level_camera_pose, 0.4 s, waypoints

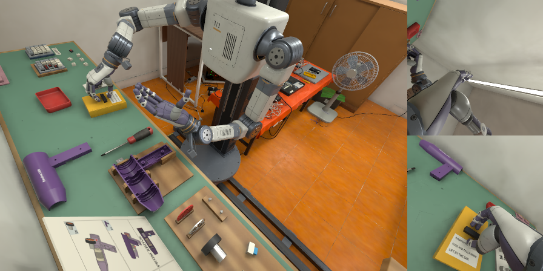R -346 548 676, -2 100 -2, -80 -3 -59, 30, tips 15 24 125, 24 68 126, 6 68 125, -10 40 66, -21 39 60. L -68 325 456, -11 -99 -1, 99 -11 -4, 96, tips 15 24 116, 21 -118 117, 4 -118 118, -13 -119 114, -29 -115 94. Base. Camera 1399, 11 73 68, 99 -14 0
R413637419498600498420497441030t500500500i500500500m500500500r500500500l500500500 L483581364489401499599489496096t500500500i500500500m500500500r500500500l500500500 B500500500

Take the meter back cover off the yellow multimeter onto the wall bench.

R413638419498600499420497441013t500509499i500490500m500492500l500499500
